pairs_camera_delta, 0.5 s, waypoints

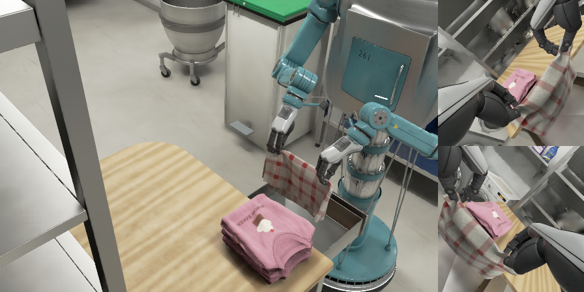R 186 9 1398, -9 83 55, -61 39 -69, 2, tips 13 41 123, 22 56 124, 4 60 125. L 308 93 1293, -9 83 55, 86 -21 46, 0, tips 19 -41 123, 24 -56 125, 5 -56 125. Base. Camera 1848, 0 -78 -62

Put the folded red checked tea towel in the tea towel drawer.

R: position x=-37 y=+133 z=+49 rotation rx=-5.1 ry=-2.8 rz=+4.6 grip=-2 thumb thumb_x=+6 thumb_y=+22 thumb_z=-10 index index_x=-2 index_y=-14 index_z=-6 middle middle_x=+1 middle_y=-9 middle_z=-4 | L: position x=-38 y=+133 z=+49 rotation rx=-5.1 ry=-2.9 rz=+5.0 thumb thumb_x=+0 thumb_y=-23 thumb_z=-10 index index_x=-4 index_y=+17 index_z=-7 middle middle_x=+0 middle_y=+7 middle_z=-4 | base forward=+0 left=+0 turn_left=+0.0
